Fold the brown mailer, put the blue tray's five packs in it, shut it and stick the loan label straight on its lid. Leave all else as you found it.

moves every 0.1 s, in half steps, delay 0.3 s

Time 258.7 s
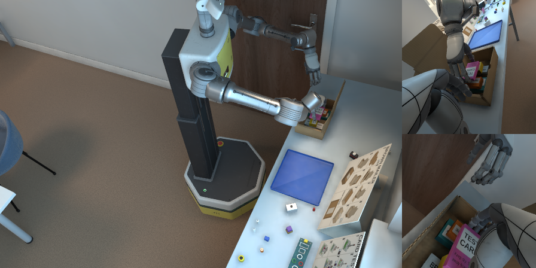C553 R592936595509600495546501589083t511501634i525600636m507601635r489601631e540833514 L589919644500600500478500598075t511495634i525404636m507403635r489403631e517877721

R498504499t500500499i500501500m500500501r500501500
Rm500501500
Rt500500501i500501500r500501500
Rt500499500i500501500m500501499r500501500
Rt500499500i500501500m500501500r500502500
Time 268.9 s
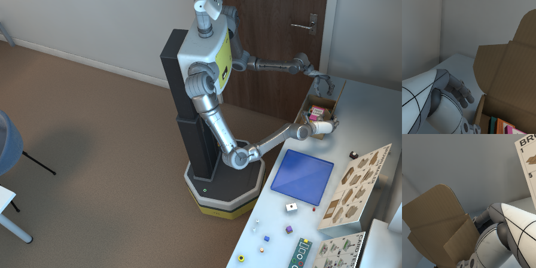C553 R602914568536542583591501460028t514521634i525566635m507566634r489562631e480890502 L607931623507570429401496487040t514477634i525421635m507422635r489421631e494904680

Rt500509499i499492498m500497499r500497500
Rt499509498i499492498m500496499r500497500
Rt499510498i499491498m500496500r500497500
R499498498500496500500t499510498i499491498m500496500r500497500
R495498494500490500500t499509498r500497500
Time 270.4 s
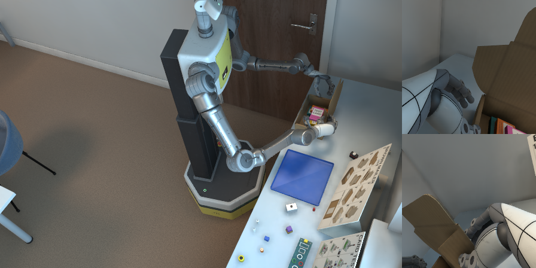C553 R599913565521542588597500477015t515529634i525561636m507560634r488557631e487877487 L607931623507570429401496487040t514478634i525421635m507422635r489421631e494904680

R483490458t498490500i500515499m500514501r500510500 Lt500502501
R473480442t498489501i500518501m500516502r500515500
R475482451t498489501i500515501m500515501r500518500
R486490477t499491500i500510501m500511500
Rt499495500m500507500r500511500
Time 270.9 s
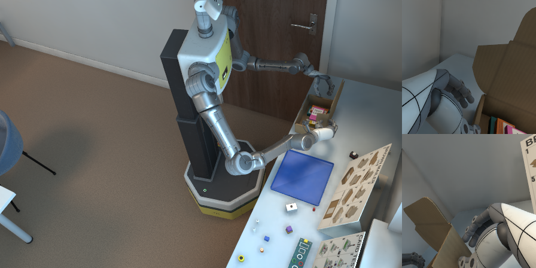C553 R595912556520542588597500477034t514522633i525573634m507572634r488567631e482871479 L607931623507570429401496487040t514477634i525421635m507422635r489421631e494904680

Rt500499500
Rt500501500
Rt500502500
R504502509t501504500i500499500m500499500r500499500
R508508529t500506500i500498500
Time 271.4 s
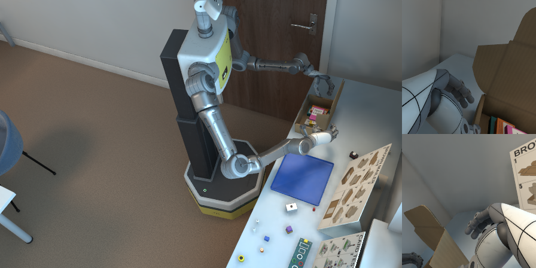C553 R593910551520542588597500477058t512512634i525586635m507586635r488586631e481869476 L607931623507570429401496487039t514477634i525421635m507422635r489421631e494904680

R515514548t500501500i500500501 Lt500502501
R516518559t500501500i500499500r500498500
R515514556t501510499i500494499m500497499r500495500 Lt500501502
R510510543t500502500i500498500m500498500r500498500
R508504529498504499500t500503500i500496500m500496500r500496500
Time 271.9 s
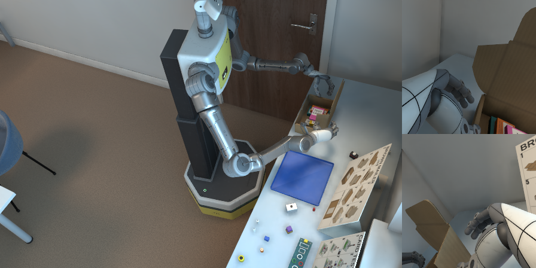C553 R595912557520542588597501478053t513517634i525585636m507585635r488586631e483872480 L607931623507570429401496487039t514477634i525421635m507422635r489421631e494904680

R507502525500506500500t500502501i500496501m500496501r500495500
R506500523500506500500t500498500i500495500m500494500
R509502519500510500500i500499500m500495500r500495500 Lt500502500
R510502517500514500500i500501500m500494500r500495500e485534537
R510502515500514500500m500495500r500495500
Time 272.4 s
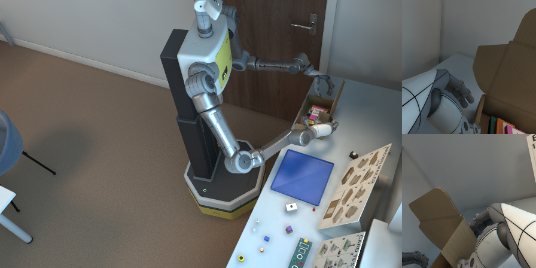C553 R597913566522542588597500475042t514522634i525579636m507580635r488579631e484879488 L607931623507570429401496487039t514476635i525421635m507422635r489421631e494904680

R509502513500514500500m500494500r500495500 Lt500502500
R510504509501514498500t501509499i500495499m500499499r500498500
R510504507500514500500t501509499
R510502507500514500500t500509499i500494499m500500499r500499500
R509502505500512500500t500505500m500498500r500498500 Lt500502501
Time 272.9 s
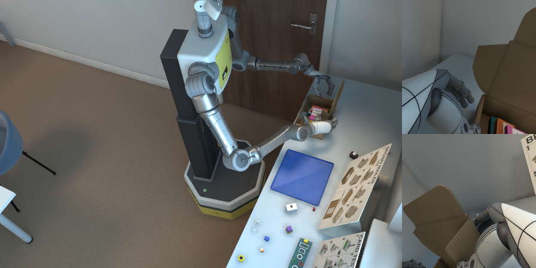C553 R599914569532542585594501465041t513519634i525579636m507572635r488571631e481886497 L607931623507570429401496487039t514477634i525421635m507422635r489421631e494904680

Rt500504500
Rt500503500i500498500m500498500r500498500
R503500503t500504500i499497500m500497500r500497500
Rt500504500
R501500502t500505499i500496499m500497500r500498500
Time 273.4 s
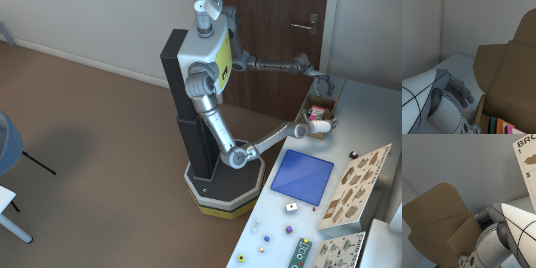C553 R601914570539542582590500457028t515527633i525572635m507571635r489569631e478892505 L607931623507570429401496487039t514477634i525421635m507422635r489421631e494904680

Rt500507499i500495500m500496500r500497500
Rt500508498i500495499
Rt500509498i500495499m500496499r500497500
Rt500509498i500494499m500495499r500497500
Rt499508498i499494499
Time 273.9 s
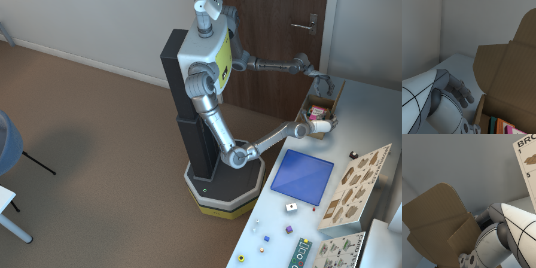C553 R601914570539542582590500457020t515531633i525568635m507567635r489565631e478892505 L607931623507570429401496487039t514477634i525421635m507422635r489421631e494904680

Rt499508498i499493499m500495499r500496499
Rt499508498i499493498m499495498r500496499
Rt499509498m499495498r500496499
Rt498509497i499494498m500495498r500496499
R500500500t498510497i499493498m500495499
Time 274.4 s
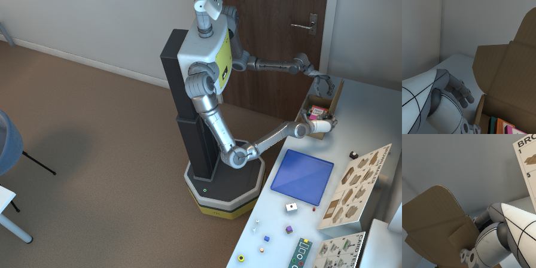C553 R601914570539542582590500457008t517538632i524563634m507562634r489561631e478892506 L607931623507570429401496487039t514477634i525421635m507422635r489421631e494904680

R497500497500494500500t498512496m500494499r500496498
R492498491500488500500t499508498i500495499m500496499r500497499
R491498489500486500500t500502499i500499499m500500499r500499500
R489498486500486500500t500501500i500499500m500499499
R489498488499486502500i500500499m500499499r500499500
R490498491499486502500i500499499
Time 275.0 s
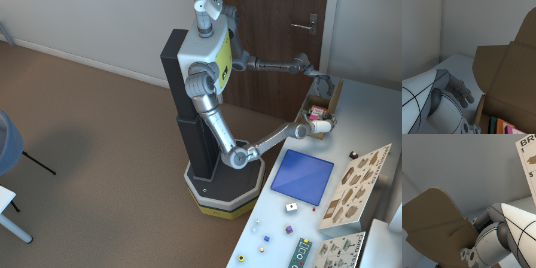C553 R601914570536542583592500461005t517540632i524561634m507561635r488560631e480890502 L607931623507570429401496487040t514477634i525421635m507422635r489421631e494904680

R492496491500486500500t500502499m500499499r500499499
R491496489500488500500t500501499i499499500m500500499r500500499
R490498478499492502500t500498499i499503500m499503499r500504499
R489498472t500501498i499500499m499500498r500502499 Lt500501501
R491498468500496500500t500499499i499502499m500503499r500504500
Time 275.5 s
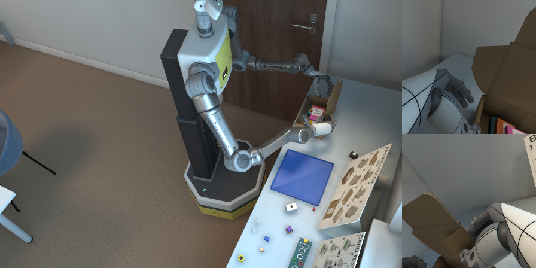C553 R598913567525542587596499473010t516537633i525563634m507563635r488561632e484881490 L607931623507570429401496487040t514477634i525421635m507422635r489421631e494904680

R485498464t499492500i500507500m500510500r500509500
R473494450t498486501i500514500m500515501r500512500
R461496449499504502500t499494502i501506501m500505501r500507500
R458508467494516505500t499495502i501503501m500502501r500506500
R461520491491526508500t499495501i501503501m500503501r500506500
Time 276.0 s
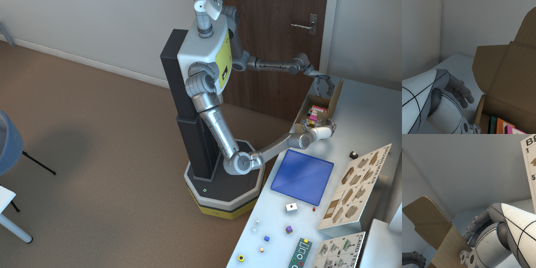C553 R594913559522542588597500476024t516531632i524571634m506571634r488570631e481875482 L607931623507570429401496487039t514477634i525421635m507422635r489421631e494904680

R463524504489532509500t499491500i500507500m500508500r500509500
R466526509489534509500t500498500i500501500m500502500r500501500
R468526511489534509500t500498500i500502500m500502500r500502500
R471526514489534509500e443562588
R475526520487536509500t500499500e454558595 Lt500502500
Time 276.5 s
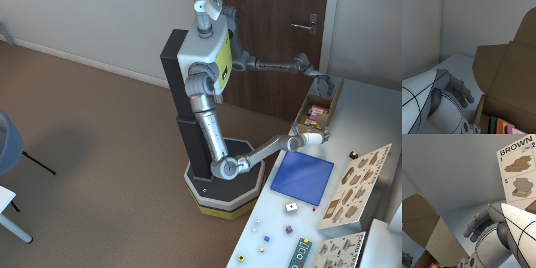C553 R585916552533548581592503461043t514521634i525580635m506580635r488581631e466883485 L607931623507570429401496487039t514476634i525421635m507422635r489421631e494904680

R480524525488536507500t500501500i500499500m501500500r500499500
R487522532488536507500i500499500m500499500
R492520535489534509500t500502500i500498500m500498500 Lt499503501
R493518538489534509500t500505500i500498500m500499500e498530606
R495516538489536509500t500501500i501500500e510520588
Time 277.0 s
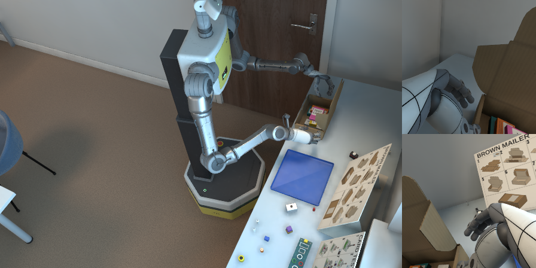C553 R578923555551559563576504435046t513519634i525581635m506581635r488582631e452898507 L607931623507570429401496487039t514477634i525421635m507422635r489421631e494904680

R496516541489536509500t500501500i500499500r500498500e523512571
R498518537489530509500t500507499i499495500m500497500e531506551 L498516501t500502501
R500524523493518504500t500501500i500499500m500499500e528500512 L498494501
R501530511t500499500i500501500e523496478 L495464503506504495500
R499530502e522492461 L488424505516510488500
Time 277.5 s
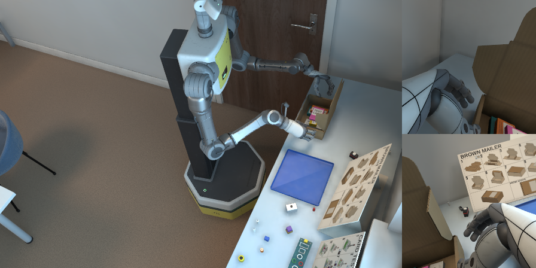C553 R576928563562569537550502414041t514523634i525579635m507580635r488580631e453905533 L607931623507570429401496487039t514477634i525421635m507422635r489421631e494904679

R496532499e518492466 L479396506525516484500t500499500
R497532497t499495501e514494481 L482390497528520483500
Rt499493502 L495392482530522484500t500499499
Rt498491502 L511398464529522486500
Rt498490503 L518400451529520486500
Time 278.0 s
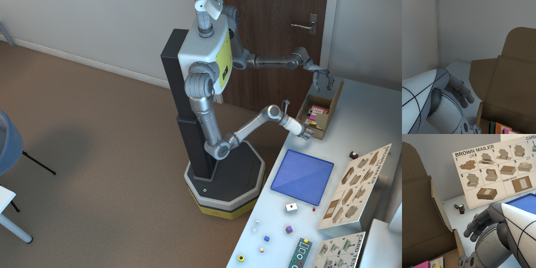C553 R576931566564569533546501411035t515528633i525579635m507579635r488579631e457904528 L605919624507576436400503492041t514478635i525421635m507422635r489421631e495903683

Rt498488503 L523402444529520486500
Rt498488503 L522402440530520484500
Rt498487502 L522406440529522486500
Rt497486502 L520414433529522486500
Rt497485502 L514434417529520486500
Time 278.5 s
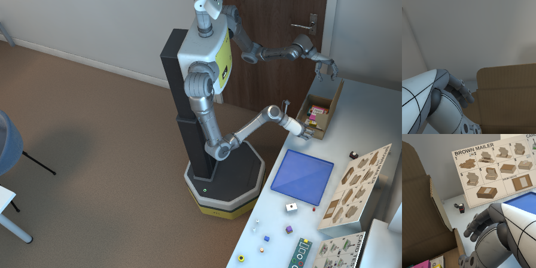C553 R576932566564569534546502411035t515528633i525579635m507579635r488579631e458904526 L607893617510589456402517512040t514477634i525421635m507422635r489421631e515897686

Rt497484502 L508458402530520484500
L498484391529520486500
Rt497483502 L494502400525518486500
Rt497483502 L495506440515510492500
Rt497482502 L497502480
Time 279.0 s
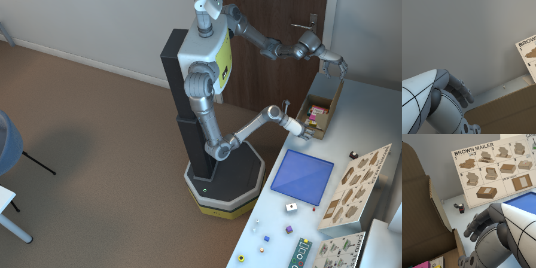C553 R577932565564569535546502411036t515527633i525579635m507579635r488579631e458904526 L611875598517596479409523535040t514477634i525421635m507422635r489421631e541886675

hold
Rt497482501
R498530501t497481501
Rt497480501
Rt497479500 L502500499
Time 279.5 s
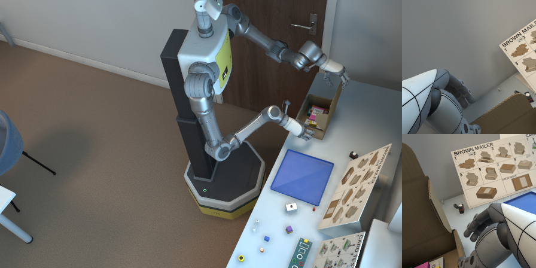C553 R577931565564569535546502411037t514526634i525579635m507579635r488579631e458904526 L610875586521597489414524545040t514477634i525421635m507422635r489421631e547883667

hold
hold
Rt497479501
hold
L500502500
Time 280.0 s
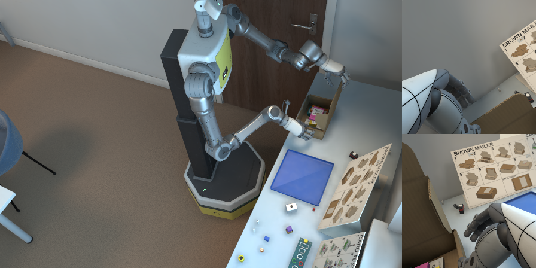C553 R577932565564569535546502411038t514525633i525579635m507579635r488579631e458904526 L611875585521597489414524545040t514477634i525421635m507422635r489421631e547883667

R495526503 L502514501
R495524503 L502532499
L504544499
L504548499500502500500
R495524503 L502534501
L500516500
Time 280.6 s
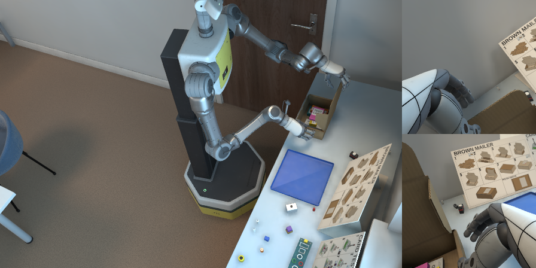C553 R577932565564569534545502411039t514524633i525579635m507579635r488579631e458904526 L611879585521597489414524545040t514477634i525421635m507422635r489421631e545884667

hold
hold
Lt501497500i500503500m500504500r500504500
Lt501496500i500504500m500505500r500505500
Li500504500m500505500
Lt500497500i500504500m500505500r500504500
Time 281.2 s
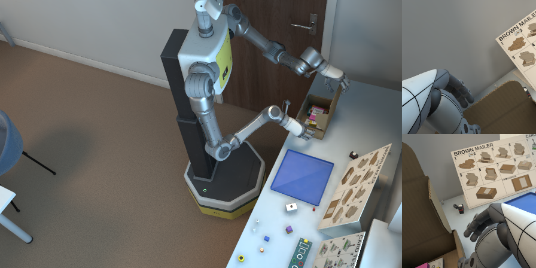C553 R577931565564569534545502411039t514524633i525579635m507579635r488579631e458904526 L612885585521597489414524546040t514477634i525421635m507422635r489421631e542886669

Lt500497500i500504500m500505500r500504500
Lt500497500i500504500m500505500r500504500
Lt501497500i500504500m500505500r500504500
Lt501497500i500504500m500505500r500504500
Lt501496500i500504500m500505500r500504500
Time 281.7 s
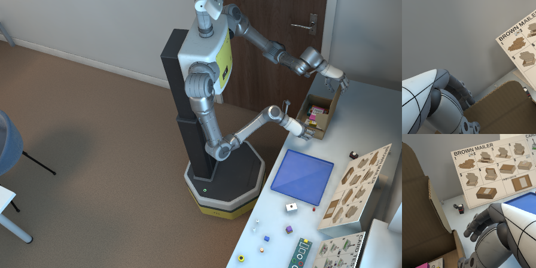C553 R577931565564569534545502411039t514524633i525579635m507579635r488579631e458904526 L612885585521597489414524546028t515473634i525427635m507430635r489428631e542886669

Li500504500m500505500r500504500
Lt501496500i500504500m500505500r500504500
Li500505500m500505500r500505500
Lt501496500i500505500m500505500r500505500
Li500505500m500505500r500505500
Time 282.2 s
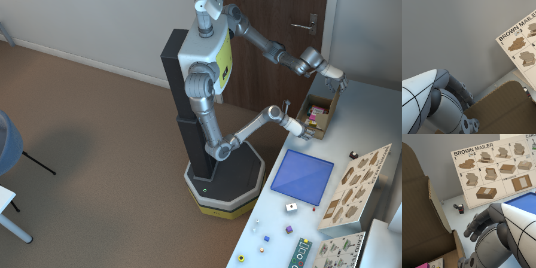C553 R577931565564569534545502411039t514524633i525579635m507579635r488579631e458904526 L612885585521597489414524546015t516467634i525434635m507438635r489435631e542886669

Lt501496501i500505500m500503500r500505500
Li500505500r500505500
Rt497480502 Li500504500r500503500
Lt501489496i499505498m499505498r500505500
R495524503 L499500502t503473488i497513493m499510495r500504498
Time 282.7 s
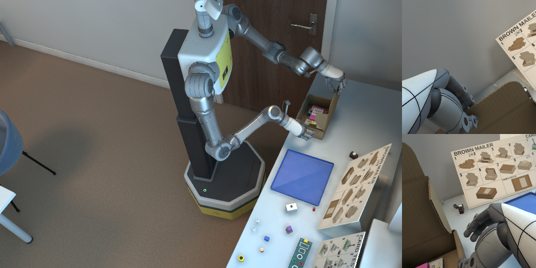C553 R577931565564569534545502411039t514524633i525579635m507579635r488579631e458904526 L612885585521597489414524546004t516463634i525441636m507444636r489442631e542886669

Lt505460477i496520488m499514492r500507497
Rt497479500 L500498500t505460477i496520489r500508496e519484522
Lt505460478i496521489m499515492e539462545
Lt505461478e550446556
Lt505461478e551440554
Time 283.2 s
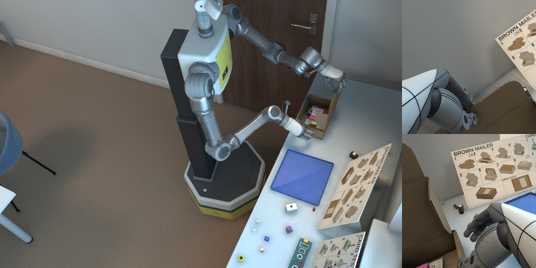C553 R577931565564569534545502411039t514524635i525579635m507579635r488579631e458904526 L612885585521597489414523546000t517459634i524446634m506446635r489444632e542886669

Lt505461478e552434551
L493498504495500494500t505461478e532450547
Rt497479500 L480502513489498482500t505461478i495520489e488494549
L468506518484498475500t504461478
L468510518485500473500t504461478
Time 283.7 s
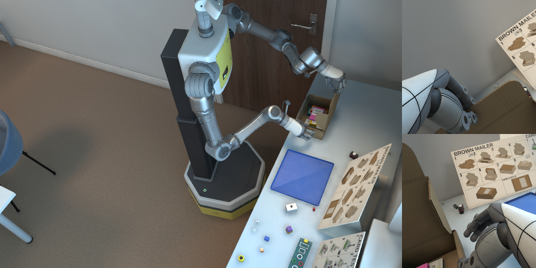C553 R577931565564569534545502411039t514524634i525579635m507579635r488579631e458904526 L612885585521597489414524546000t517459633i525446634m508446636r488445632e554873681

L475514514486500475500t504461478
L478518512488500478500t504461478m497515491
L480522511487498480500t504461478
L483528510486498477500t504461479r501509496
L486534511486498477500t505461478m500514492r501507497
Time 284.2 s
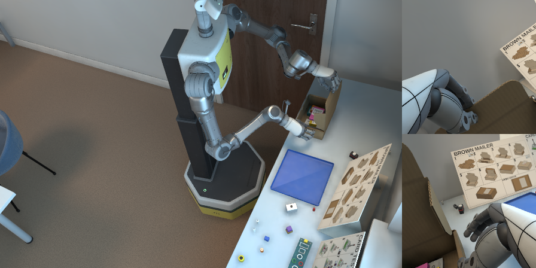C553 R577931565564569534545502411039t514524634i525579635m507579635r488579631e458904526 L606886588540589479421545542000t517459633i525446634m509446636r488445632e545877692

Rt496478500 L487538509486500475500t505461478e426542512
L490544507486498475500t505461478e421542506
L492548506486498475500t505462479e416546496
L496548505486498477500t505462479e416546488
L496544505486500477500t505461478e422540483
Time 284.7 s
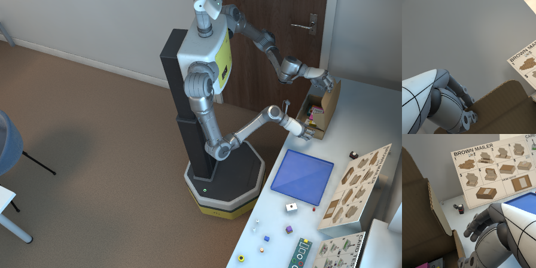C553 R577931565564569534545502411038t514525634i525579635m507579635r488579631e458904526 L602887591557576469433565536000t517457633i525445635m504445636r489444632e530886696

L496542505486500477500t505460477e436530485
L499544504486498477500t506459477e463516491
L502546501486498477500t505460477e496500499
L504546501486500477500t505460477e522490504
L506546500487500480500t505460477
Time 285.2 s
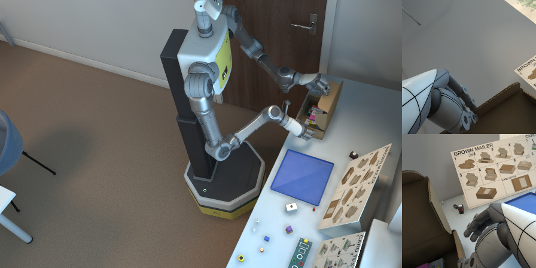C553 R577931565564569534545502411039t514524634i525579635m507579635r488579631e458904526 L600894592573556461451583526000t517459634i525446634m503445636r489446631e511895695

L509546498489500482500t505460478
L511546497490502485500t505460478
L511546497491502487500t505460478
L509538498493500494500t503474489i496514494m502512495r500504498
L501518502502500509500t500495499i499503499m501503499r500501500
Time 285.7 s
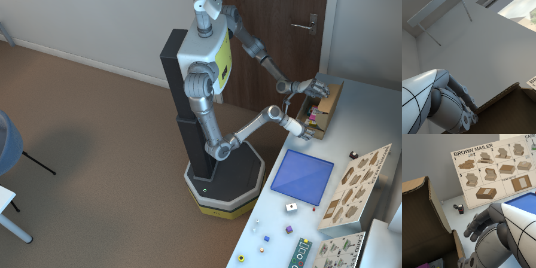C553 R577931565564569534545502411039t514524634i525579635m507579635r488579631e458904527 L600899591584530455474595514000t517459633i525445635m503442636r489445632e516894694

L492496506510500524500t500501500i500501500m500501500r500501500
L484474512514500529500i501502499m499501499r500501499
L470462518513500527500m500502499r500502499
L448462529m500501499r500501499
L443472531t500502499i499499499m499498499r500498499
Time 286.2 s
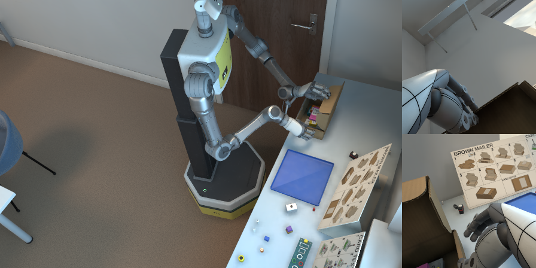C553 R577931565564569534545502411040t514523634i525579635m507579635r488579631e458904526 L601902591586523454479597511005t517461634i525441636m504439638r489442633e518893693

Rt497480500 L465486521t499506499i499492499m500493499r500495498
L489496509t498510500i500487499m501490500r500488499
Lt498510501i500486501m501490500r500486501
Rt497480501 Lm501493500r500492501
Lm501496499r500494500
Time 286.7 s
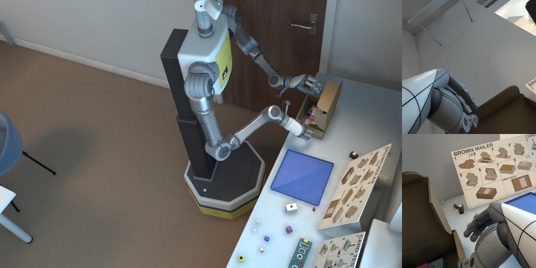C553 R577931565564569534545502411039t514524633i525579635m507579635r488579631e458904526 L590895597582536456468593516008t516463633i525440634m503437636r489441631e506894702

Rt497481501 Lm502498499
Rt497482501 L500500500501500502500r500497500
L505500510505500512500m501500500
Rt497482502 L510500524509500526500t500499500
L511500532511502532500
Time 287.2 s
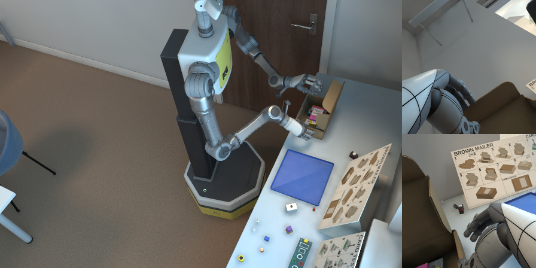C553 R577932565564569534545502411040t514523633i525579635m507579635r488579631e458904526 L590895597582536456468593516031t515473634i525426635m506426635r489426631e506894702

L511498532509502534500
Rt497482501 L514498531509502534500
L512500529511502534500
L512502529513502533500
L514504531513500535500
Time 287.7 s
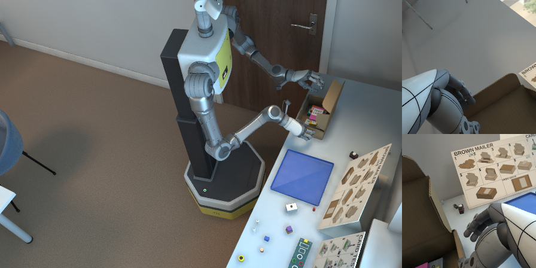C553 R577931565564569534545502411038t514524634i525579635m507579635r488579631e458904526 L592896603572555458449583523030t515472634i525426635m506426635r489426631e500894704

L513506533513500535500
L512504531513500535500
L512504531513502535500
Rt497481501 L512504531513502535500
L512506531513502535500
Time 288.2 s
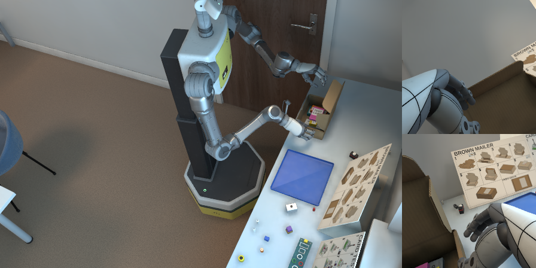C553 R577931565564569534546502411039t514524634i525579635m507579635r488579631e458904526 L595898612548580464426559532030t515472634i525426635m506426635r489426631e517880718

L512506529513502535500e562422529
L509502519508500523500e545444517
hold
hold
hold
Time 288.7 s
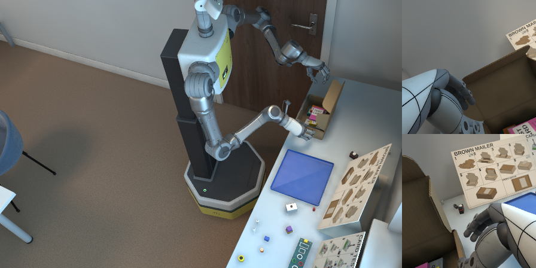C553 R577931565564569534545502411039t514524634i525579635m507579635r488579631e458904526 L597900619523593471413533537030t515472634i525426635m506426635r489426631e529865725

hold
hold
hold
L497498497
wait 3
Le491514495
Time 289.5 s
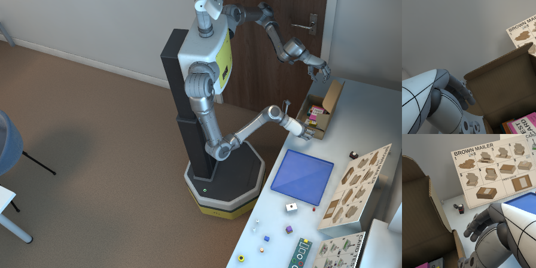C553 R577931565564569534545502411039t514524634i525579635m507579635r488579631e458904526 L598900620520594472412529537030t515472634i525426635m506426635r489426631e532862726

Le470546483
Le449574468
Le442584456
Le441584445
Rt497480501 Le440584435
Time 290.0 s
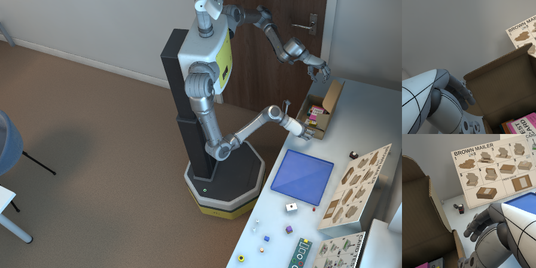C553 R577931565564569534546502411039t514524634i525579635m507579635r488579631e458904526 L597900620519594472412529537030t515472634i525426635m506426635r489426631e526870722

Le441580424
Le441576416
Le444570407
Le447564397
Le452556388
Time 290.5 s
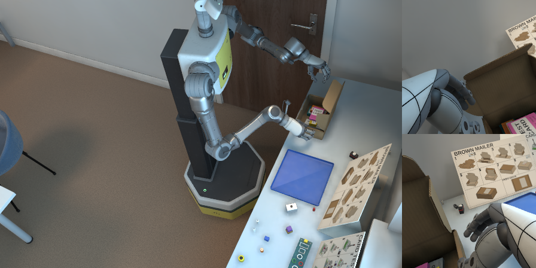C553 R577931565564569534545502411039t514524634i525579635m507579635r488579631e458904526 L597900620519594472412529538030t515472634i525426635m506426635r489426631e514886710

Le461542399
Le480522440
hold
hold
hold
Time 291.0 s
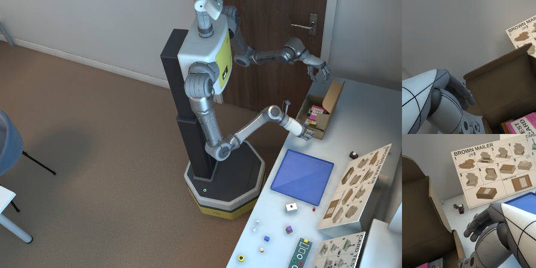C553 R577931565564569534545502411039t514524634i525579635m507579635r488579631e458904526 L597900620519594472412529537030t515472634i525426635m506426635r489426631e501901685

L503502505499500502500
L522514525487498509500
L544528550475496516500
L556536566467494520500
L557536569465492519500
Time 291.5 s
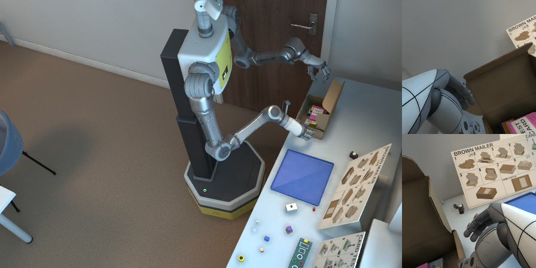C553 R577931565564569534545502411039t514524634i525579635m507579635r488579631e458904526 L599901622517594470411528536030t515472634i525426635m506426635r489426631e501902684

L559536563465492519500
L563536556465492519500e530484519
Rt497481500 L569534535465492521500
L576530512465492521500
L577524487467492520500
